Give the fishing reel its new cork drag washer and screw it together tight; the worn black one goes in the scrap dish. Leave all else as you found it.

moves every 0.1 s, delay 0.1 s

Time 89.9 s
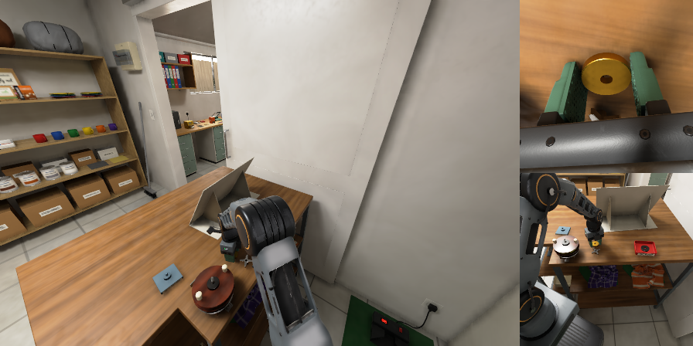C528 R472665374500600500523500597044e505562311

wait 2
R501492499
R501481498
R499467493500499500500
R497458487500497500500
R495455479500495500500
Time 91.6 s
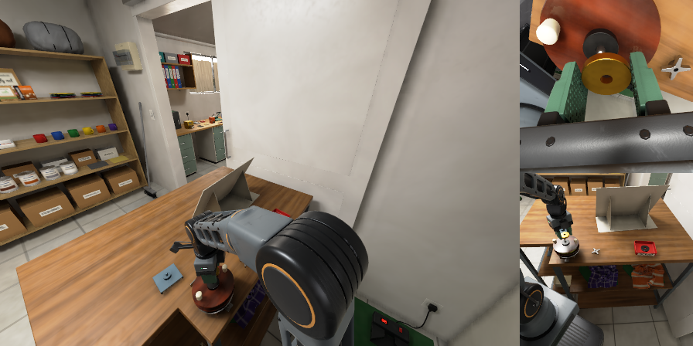C528 R462636335500600500494500600044e517547278

R500503497
hold
hold
R501506499500499500500
R501512499
R501516499
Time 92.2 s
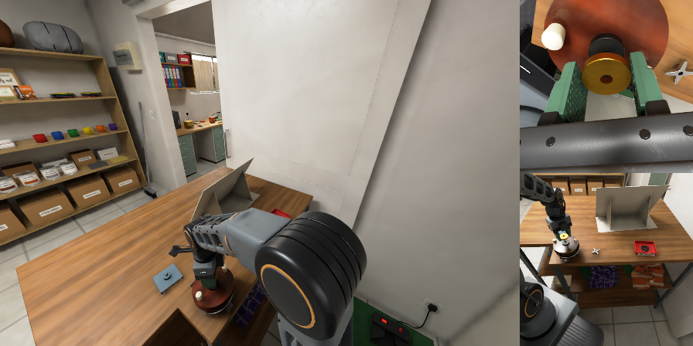C528 R462638334500600500494500600044e517547278

R501516498
R501513498
R500509498
hold
hold
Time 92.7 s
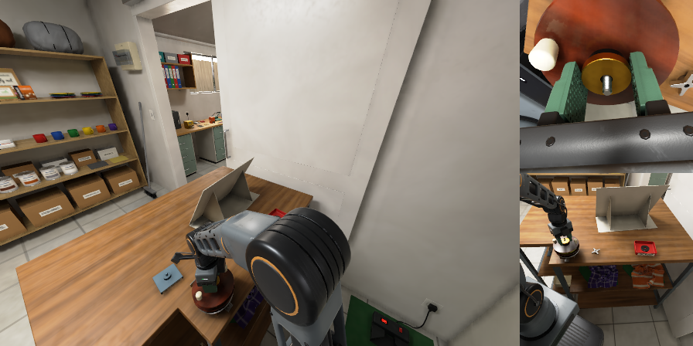C528 R462645334500600500493500600044e514548281

R501502499500500500510
hold
hold
hold
hold
hold
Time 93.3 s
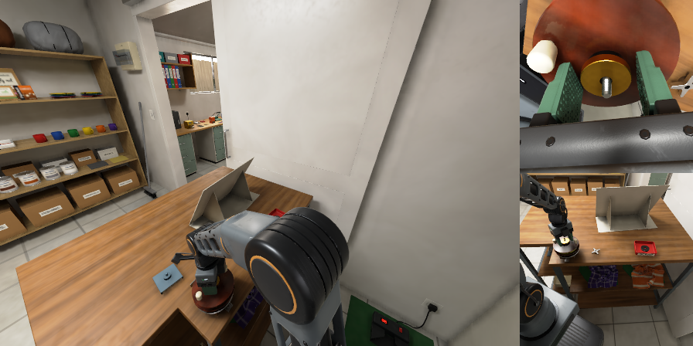C528 R462646334500600500493500600054e514548281

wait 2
R500488498
R501477500
R505477505500497500500
R511485512500493500503
R517492521500488500500
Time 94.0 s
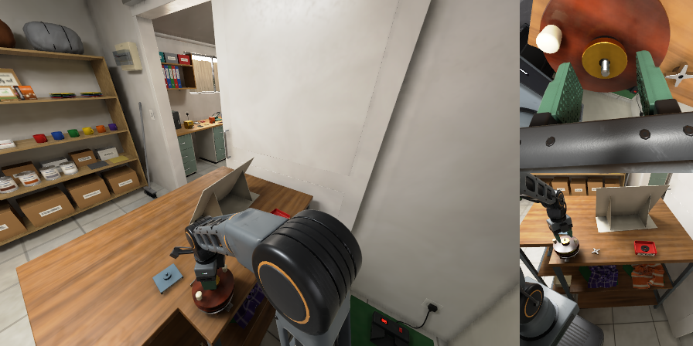C528 R463639335500600500492500600054e517547279

R522495527500484500500
R525500530500482500500
R526504530500482500500
R526509530500482500500
R526514529500483500500
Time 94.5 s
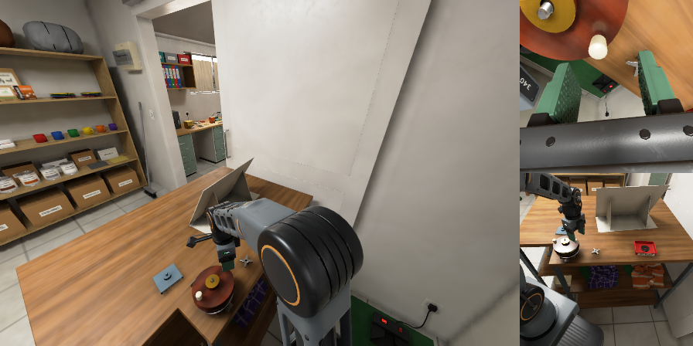C528 R474637349499600499465500594057e517547283

R525521528500483500500
R524527525501484500500
R519532519501487500500
R512533511501492499500
R506526504500496499500
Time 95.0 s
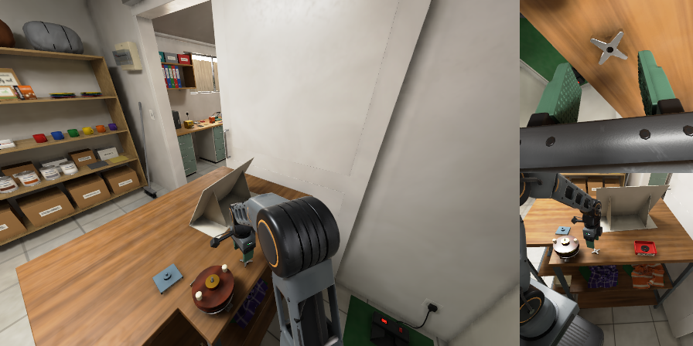C528 R486648364499600499440500580057e516551295

R502518500
R501509499
hold
hold
hold
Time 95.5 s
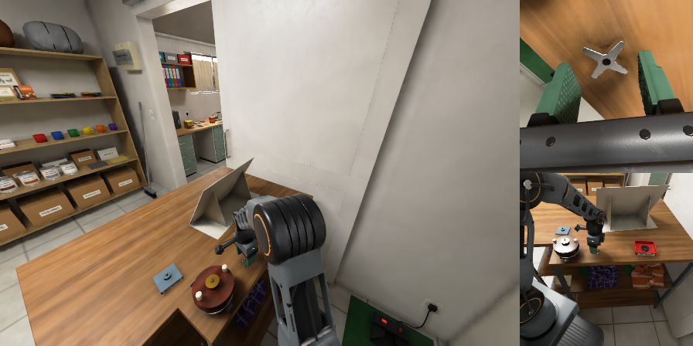C528 R487657365500600499437501578057e514554300

R500505498
R500510498500499500500
R500514498
R501514499
R501511499
R501507499
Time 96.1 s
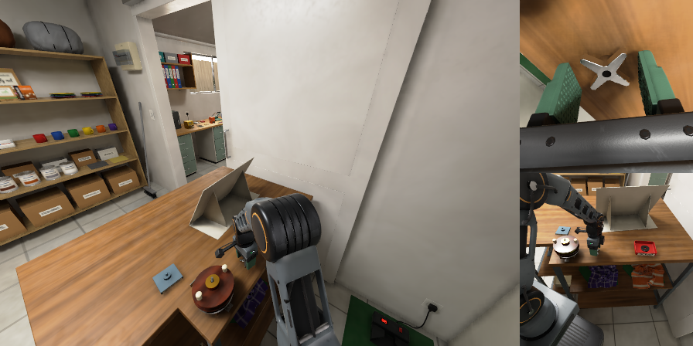C528 R487661365500600499436501577057e513555302

hold
hold
R501500498501500501468
hold
R501501499500500500500
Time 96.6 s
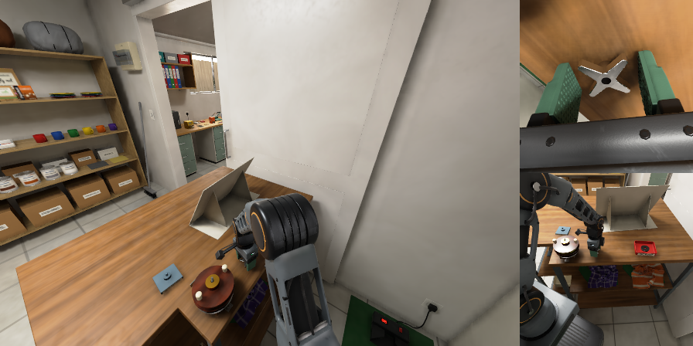C528 R487663365500600499436500577057e513555303

hold
hold
hold
hold
hold
R500491498
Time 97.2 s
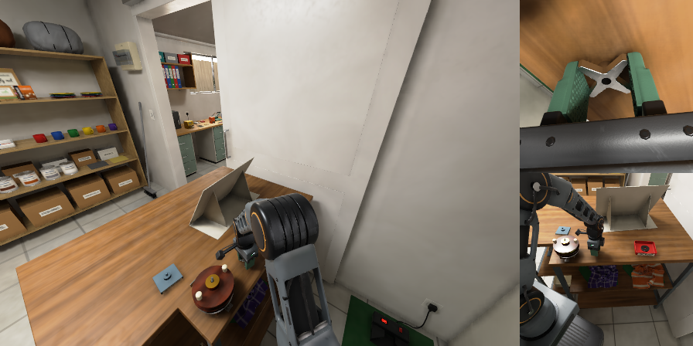C528 R487663365500600499436500577040e513556303

R500481497500499500500
R497467495500495500500
R494459491500491500500
R488455484500484500500
R482458477500477500500
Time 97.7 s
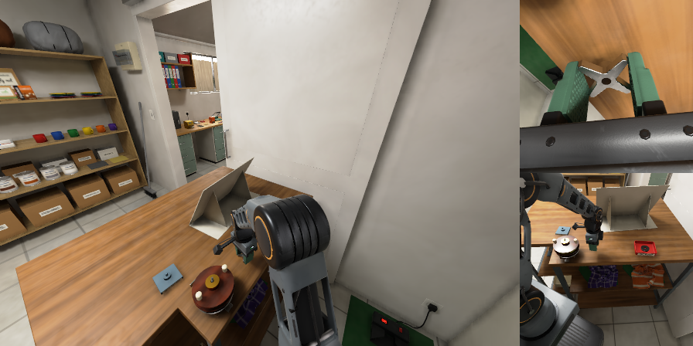C528 R486651363500600499431500573040e515552296

R476465471500470500500
R473473466500465500500
R470481462499461500500
R469489460499460500500
R472498462499464500500
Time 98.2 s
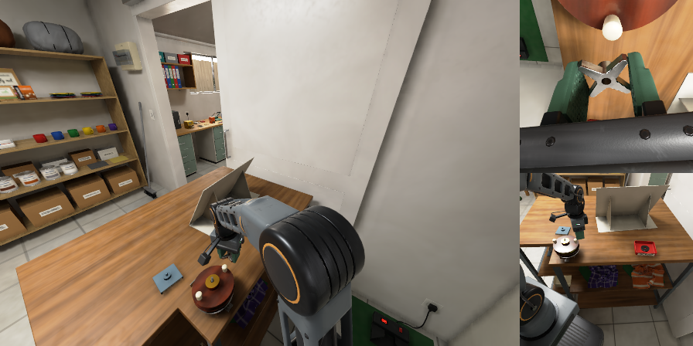C528 R473634348500600500403500526040e518547281

R478504467499469500500
R485508478499479500500
R492510487500488501500
R497508494500495501500
R500503497
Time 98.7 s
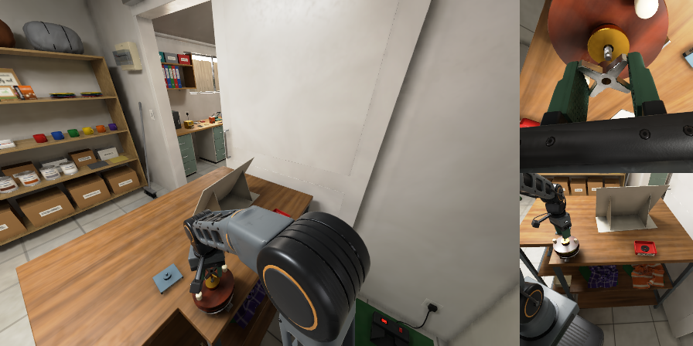C528 R463635335501600499402500479040e518546277

hold
hold
hold
R501502499
R501504498
R501506498
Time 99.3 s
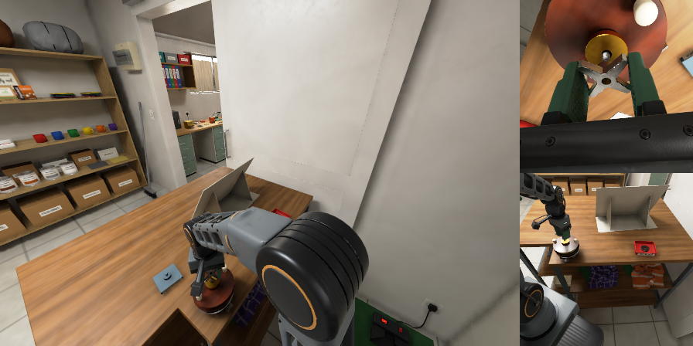C528 R462637334500600499403500478040e517547277

R500505498
R500505499
R501505499
R501506498
R501505498
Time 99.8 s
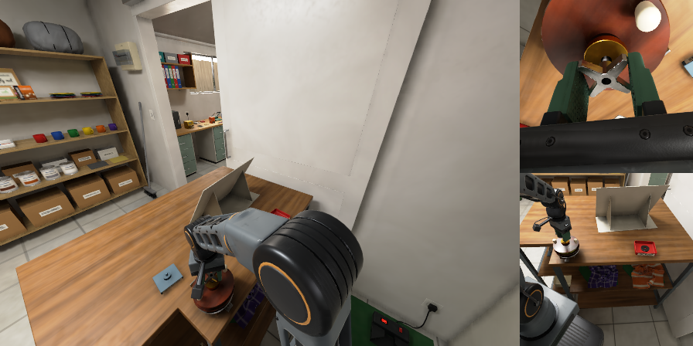C528 R462639334500600499403500478040e517547278

R501505498
R500505498
hold
hold
R500502498500515500500
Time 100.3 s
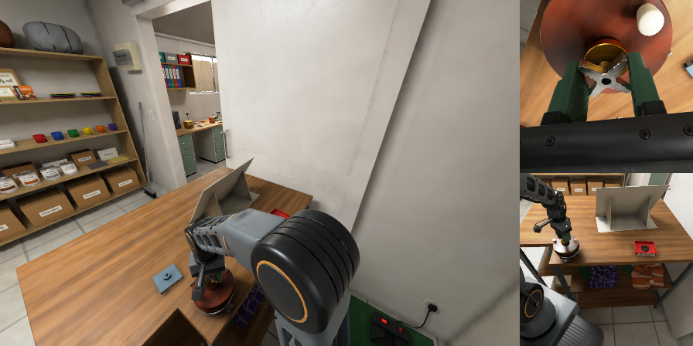C528 R462640334500600499403500478040e516547279

R500501498500532500500
R500501499500547500500
R500501499500556500500
R500502499501560500500
R500502498501561500500
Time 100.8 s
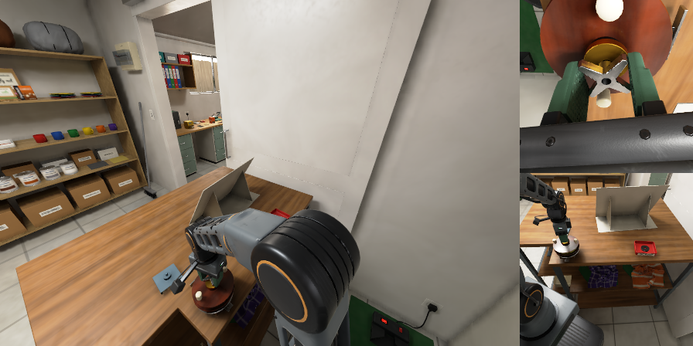C528 R462640334500600499412500547040e516547279

R500502498501561500500
R500502498501561500500
R500502498501560500500
R500501499501561500500
R500501499501561500500
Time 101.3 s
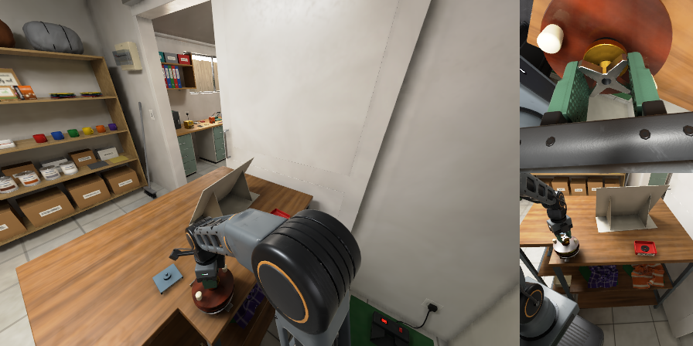C528 R462640334499600499500501600040e516547279

R500501499501561500500
R500501499501560500500
R500501498501560499500
R500501498501560499500
R500501498501560499500
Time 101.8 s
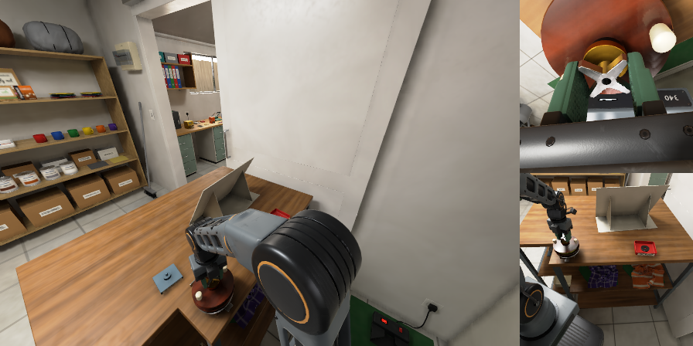C528 R462640334499600500589501546040e516547279

R500501498501560499500
R500501498501560499500
R500501498501561499500
R500501498501560500500
R500501498501560500500
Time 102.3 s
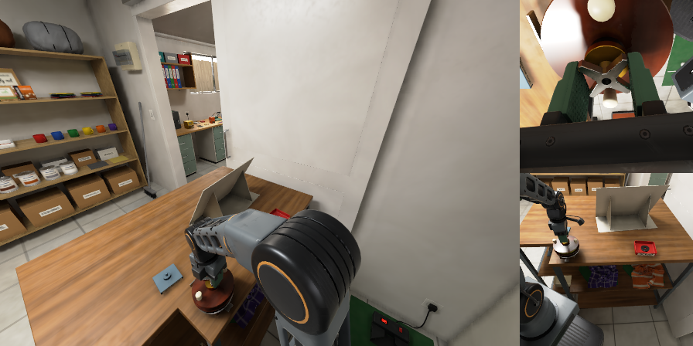C528 R462641334500600500582500442040e516547279

R500501498501560499500
R500501498501560500500
R500501498501559500500
R500501498501552500500
R500502498501542500521
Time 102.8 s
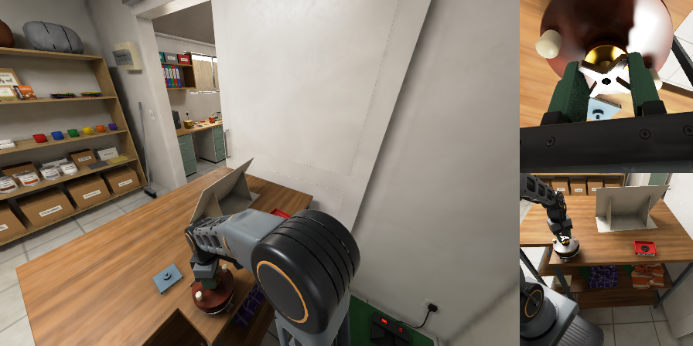C528 R462641334500600500489500401040e516547279

R500502498501524499500
R500502498501509499500
R500501499
hold
hold
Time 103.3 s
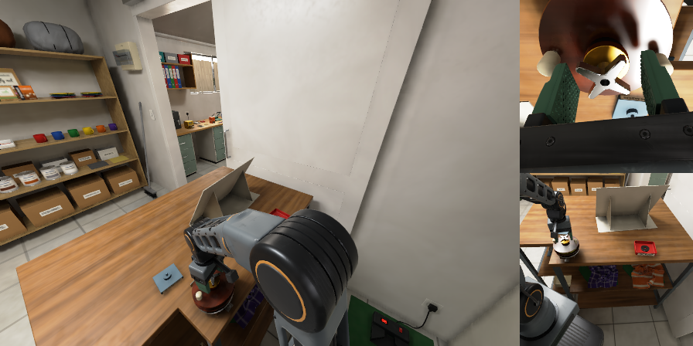C528 R462641334501600500460500408061e516547279

hold
hold
R501500498500480500500
R501499499499460500500
R501499499499447500500
R501500499500442500500
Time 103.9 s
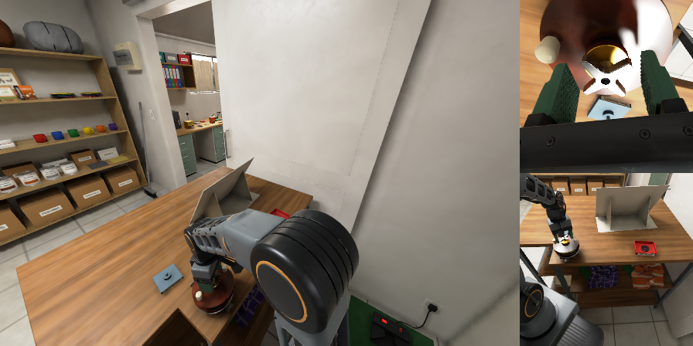C528 R462641334501600500496500400061e516547279

R501501498500439500500
R500500498499438500500
R500500499499438500500
R501501499500439500500
R501501499500439500500
